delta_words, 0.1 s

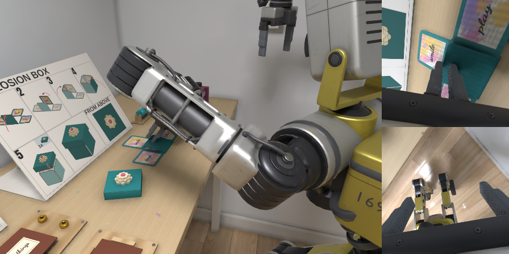R 257 170 874, 0 100 0, 78 0 62, 110. L -126 429 795, -56 81 17, 78 58 -24, 11. Base. Camera 462, 0 45 90, 100 0 0

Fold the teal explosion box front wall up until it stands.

R right 0 L right 2 up 16 near 1 tipnear 3 tipright 9 open 10 B500500500
